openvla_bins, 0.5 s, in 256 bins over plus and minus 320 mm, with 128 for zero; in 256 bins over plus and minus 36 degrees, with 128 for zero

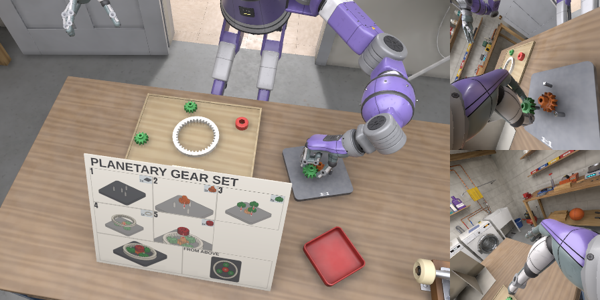R -333 -314 929, 19 98 2, -97 19 -12, 96, tips 15 -12 123, 21 106 124, 4 106 125, -13 107 122. L 224 48 963, -24 74 62, 79 53 -32, 20, tips 15 -21 124, 15 -67 126, 7 -45 63, -10 -42 56. Base. Camera 905, 0 -52 -85

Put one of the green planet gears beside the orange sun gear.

128 128 128 128 128 128 255 128 128 128 128 128 128 128 128 128 128 128 128 128 130 132 128 128 128 12 128 128 128 128 128 128 128 128 128 128 128 128 128 128 128
